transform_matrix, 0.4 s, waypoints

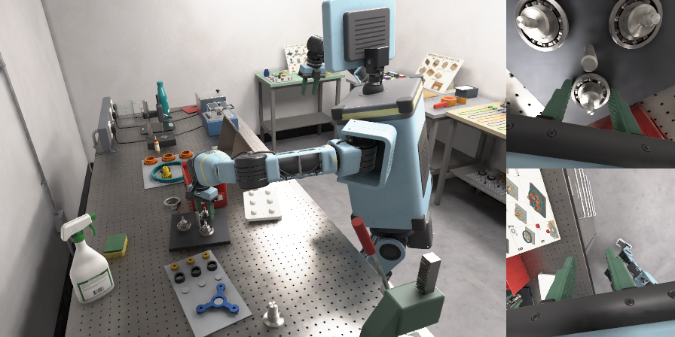R 367 -250 365, 18 -1 -98, -69 -72 -12, 41. L 555 361 40, 1 0 -100, 99 -15 1, 50. Base. Camera -186 1297 833, 43 -78 -46, -89 -46 -5
right matrix: 0.702 -0.688 0.185 0.367 -0.698 -0.716 -0.014 -0.250 0.142 -0.119 -0.983 0.365; gripper: 0.041
left matrix: 0.148 0.989 0.009 0.555 0.989 -0.148 0.003 0.361 0.005 0.008 -1.000 0.040; gripper: 0.050
base: 0.000 0.000 0.000

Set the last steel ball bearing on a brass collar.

right matrix: 0.702 -0.688 0.185 0.367 -0.698 -0.716 -0.014 -0.250 0.142 -0.120 -0.983 0.365
left matrix: 0.148 0.989 0.010 0.555 0.989 -0.148 0.005 0.361 0.007 0.009 -1.000 0.040; gripper: 0.060
